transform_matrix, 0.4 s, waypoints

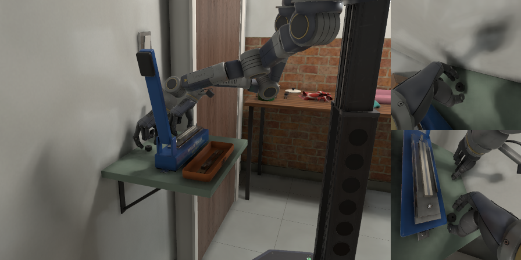R 509 -130 32, 0 0 -100, 80 60 0, 43, tips 15 18 124, 24 76 125, 6 76 125, -10 40 66, -21 39 60. L 612 17 32, 0 0 -100, -81 -58 0, 43, tips 15 -18 125, 23 -76 125, 7 -76 125, -10 -40 66, -22 -39 59. Base. Camera 275 1174 477, 13 -94 -31, -99 -13 -1
right matrix: -0.598 0.802 0.004 0.509 0.802 0.598 -0.001 -0.130 -0.003 0.003 -1.000 0.032; gripper: 0.043; thumb: 0.015 0.018 0.124; index: 0.024 0.076 0.125; middle: 0.006 0.076 0.125; ring: -0.010 0.040 0.066; little: -0.021 0.039 0.060
left matrix: 0.583 -0.813 0.003 0.612 -0.813 -0.583 -0.001 0.017 0.002 -0.002 -1.000 0.032; gripper: 0.043; thumb: 0.015 -0.018 0.125; index: 0.023 -0.076 0.125; middle: 0.007 -0.076 0.125; ring: -0.010 -0.040 0.066; little: -0.022 -0.039 0.059
base: 0.000 0.000 0.000

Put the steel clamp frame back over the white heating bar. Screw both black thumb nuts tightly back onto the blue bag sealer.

right matrix: -0.584 0.812 0.002 0.509 0.812 0.584 0.000 -0.130 -0.001 0.002 -1.000 0.022; gripper: 0.044; index: 0.024 0.076 0.126; middle: 0.006 0.076 0.126; ring: -0.010 0.040 0.067; little: -0.021 0.039 0.059
left matrix: 0.583 -0.813 0.001 0.612 -0.813 -0.583 0.001 0.017 0.000 -0.001 -1.000 0.023
